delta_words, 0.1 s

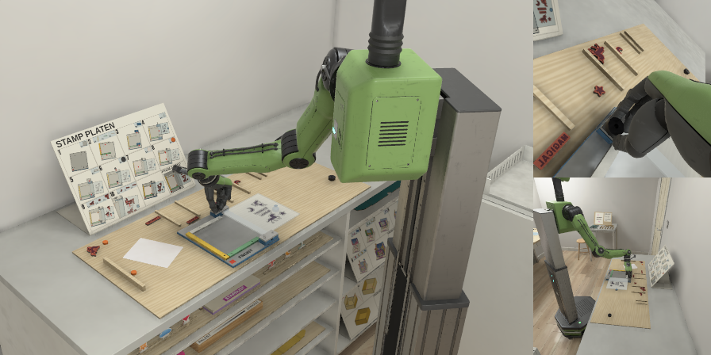R -137 1018 1629, 1 100 -3, 48 2 88, 13, tips 11 32 123, 24 66 126, 6 54 122, -10 44 55. Base. Camera 1067, 1 49 87, 100 -2 0

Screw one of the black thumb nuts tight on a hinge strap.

R left 6 up 1 away 3 ccw 4 tipleft 1 open 6t502497500i500504500m500504500r500500500 B500500500
